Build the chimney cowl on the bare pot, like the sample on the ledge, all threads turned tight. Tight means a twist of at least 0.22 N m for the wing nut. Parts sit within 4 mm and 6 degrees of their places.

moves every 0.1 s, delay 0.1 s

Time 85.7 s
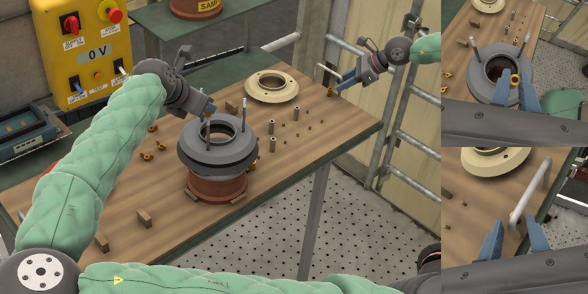C541 R597742610428568514519500598034e746666551 L499680496548568555575500434014e453635341

L500504499
L500505499
L500504498
hold
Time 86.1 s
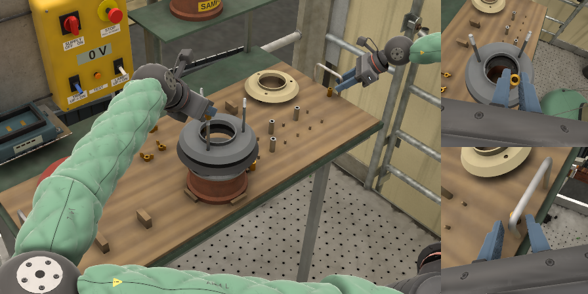C541 R597742610428568514519500598034e746666551 L499682496548567556576500435014e453636341

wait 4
L500498499
L501498499
hold
hold
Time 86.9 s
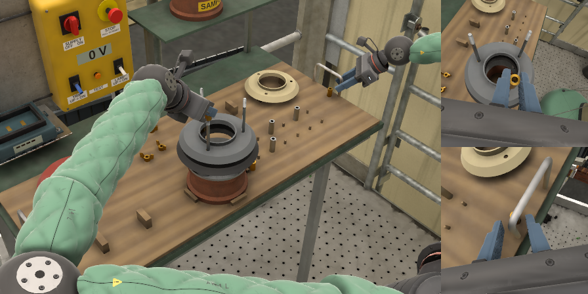C541 R597742610428568514519500598034e746666551 L499682496548567556576500435014e453636341

L500508498
L500518498
L500528498e497510509
L500534499e496511510
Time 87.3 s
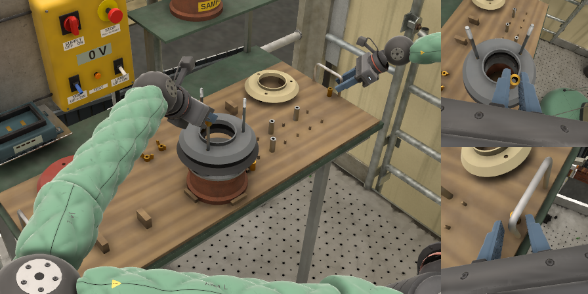C541 R597742610428568514519500598034e746666551 L499687496548567556576500435014e452638341

L500547499e495514513
L500540499
L501525498
L501514498500500501517
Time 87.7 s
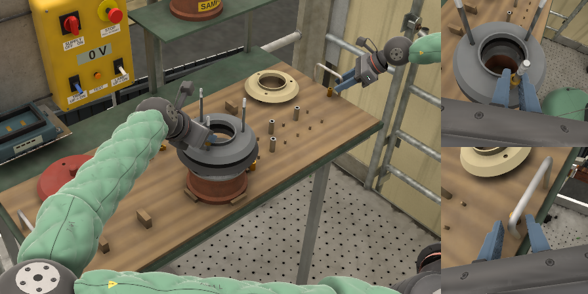C541 R596743610428568513519500598034e745666551 L499702496549567556576499435014e451642342

L501506498
hold
hold
L499499499
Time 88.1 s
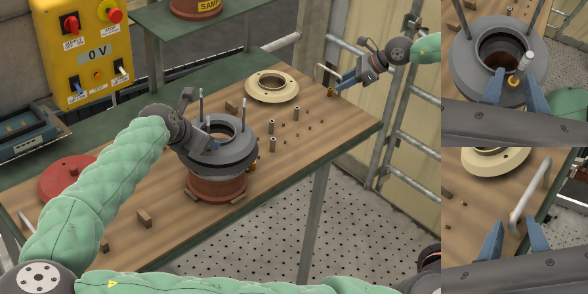C541 R597742610428568514519500598034e746666551 L500706496548568556576500435031e451644343

hold
hold
hold
R502496499 L493496490
R503495499 L484492479
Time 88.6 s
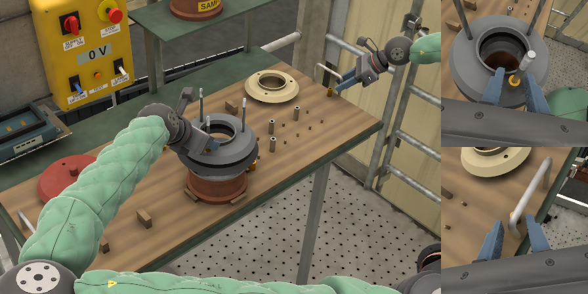C541 R597742610428568514519500598034e746666551 L499706496548568556576500435031e451644343

R500497498 L477486468e503509469
R497499498 L474481462e505508463
L473478459e507509460
L476477460e508510463
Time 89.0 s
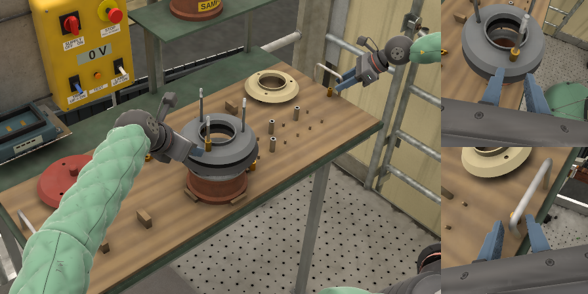C541 R597742610428568514519500598034e746666551 L489699482548568556576500435031e452647328

L483482469e506509473
R500499499 L488487478e504506484
L494494489
hold
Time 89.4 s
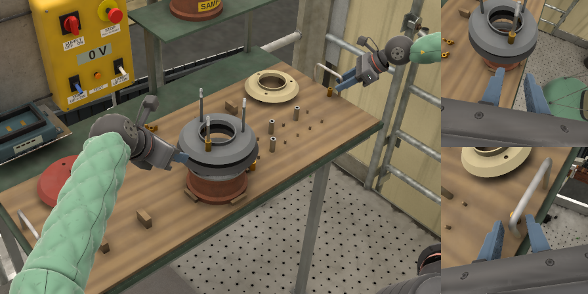C541 R597742610428568514519500598034e746666551 L482693471548568556576500435031e456651314

hold
hold
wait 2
R501498499
hold
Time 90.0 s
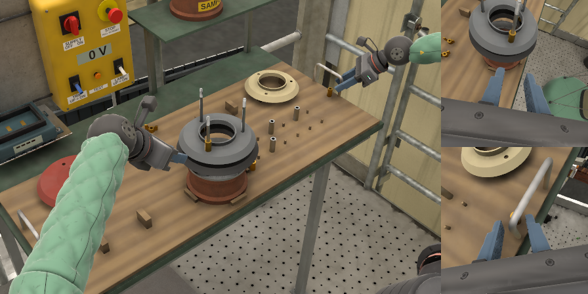C541 R597742610428568514519500598034e745666551 L482693470548568556576500435031e456651313

R501498499
hold
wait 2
R502496499501501500500
R503495498
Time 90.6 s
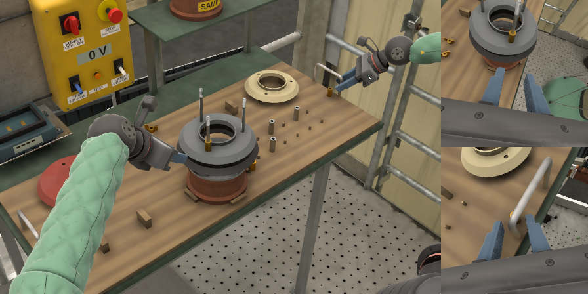C541 R597742610428568514519500598034e746666551 L482693470548568556576500435031e456651313

R501497498
R499501499
R498501500
hold
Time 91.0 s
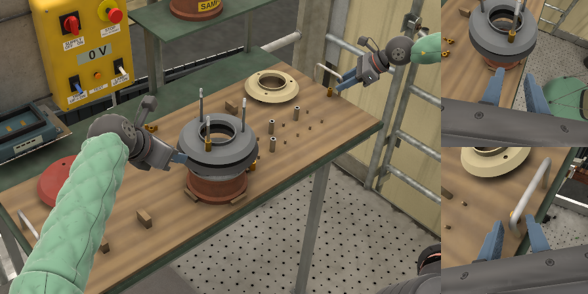C541 R597742610428568515520500598034e746666550 L482693470548568556576500435031e456651313

hold
hold
R502496498
R503495498
R501498499
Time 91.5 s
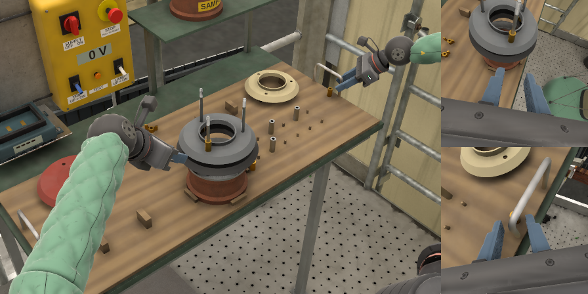C541 R597742610428568515520500598034e746666550 L482693471548568556576500435031e456651313

R498501499
hold
R499499499
hold
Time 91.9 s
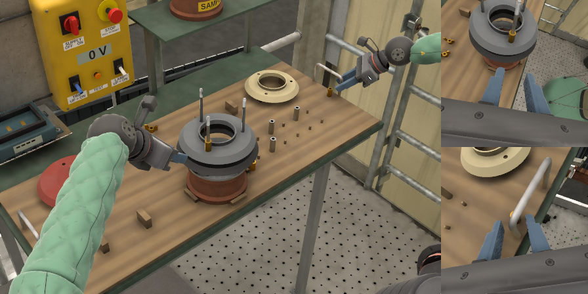C541 R597742610428568515520500598034e746666551 L482693471548568556576500435031e456651313

hold
R502496499
R503495499
R501497499
R498500499
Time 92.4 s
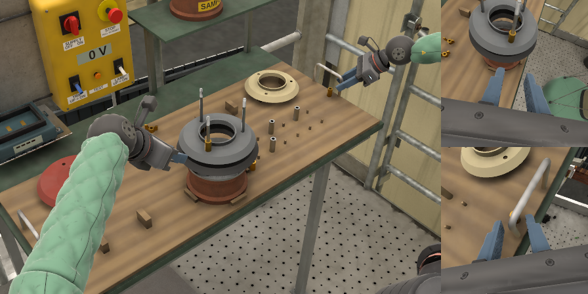C541 R598741610428568515520500598034e747666550 L482693471548568556576500435031e456651313

R498501499
R499500499
hold
hold
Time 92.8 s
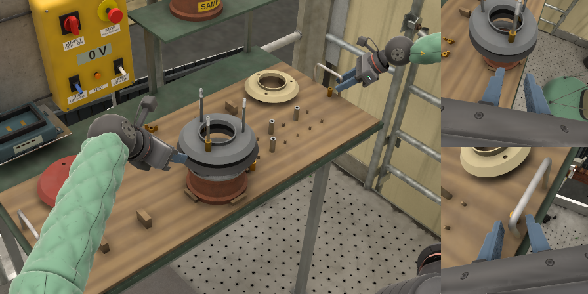C541 R597742610428568515520500598034e746666551 L482693471548568556576500435031e456651313

R502496499
R504495499500499501500
R501497499
R498500499500500500500
